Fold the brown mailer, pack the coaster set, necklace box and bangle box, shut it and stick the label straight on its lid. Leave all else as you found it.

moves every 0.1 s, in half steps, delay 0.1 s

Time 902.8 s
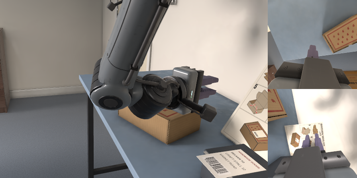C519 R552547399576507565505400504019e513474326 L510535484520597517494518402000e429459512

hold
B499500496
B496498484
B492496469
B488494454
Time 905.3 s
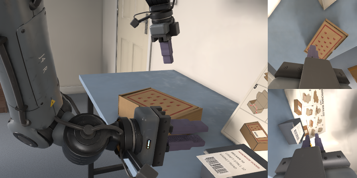C519 R536558356595507530507400502019e472484306 L531547451525597508456518412000e468468508

Re502520482 L500512500e504528499
R499502498 L502502499
hold
hold
hold
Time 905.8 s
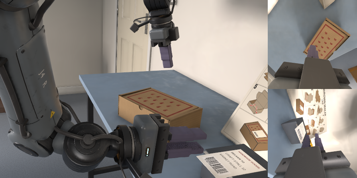C519 R536561356595507530507400502019e472489304 L531550451525597508456518412000e468474508

R501524497
R501546497e487514561
R500554500e486516579
R497554499e498516582
R512546504498498501500e513514570
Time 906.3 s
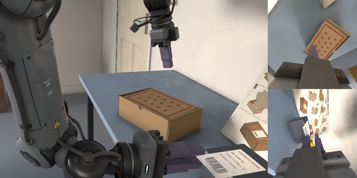C519 R536571355595506530506400502019e471491316 L531550451525597508456518412000e468473508

R527534509e521512548
R531518507e519508521
R524506506
R519502503
R517500506
